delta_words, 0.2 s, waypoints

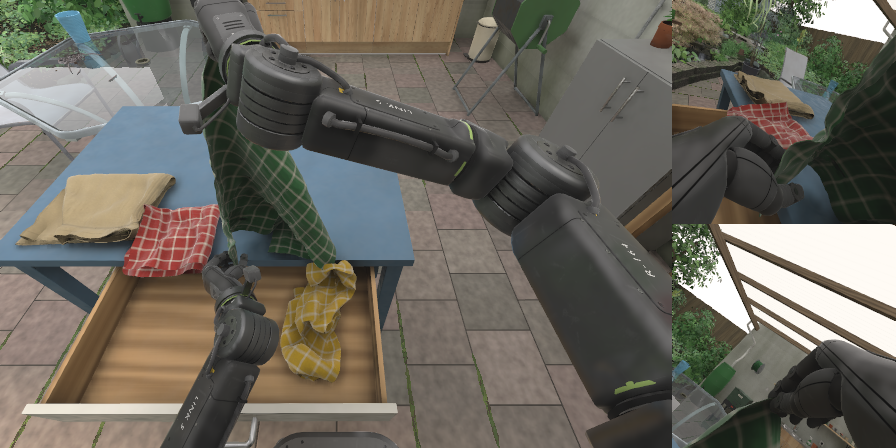R -159 151 429, -39 56 73, -27 -83 49, 0, tips 12 39 105, 18 44 106, 4 38 105, -10 39 103, -23 40 92. L -197 489 324, 14 42 89, 99 0 -16, 11, tips 13 -27 105, 18 -51 105, 4 -51 106, -10 -47 102, -24 -49 92. Base. Head 0 50. Camera 1364, 0 77 64, 100 0 0

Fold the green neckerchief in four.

R right 0t502517493i498488495m500496498r500500500l500500500 L near 12 open 7t500503500i500496500m500496499r500492500l501494500 E499500
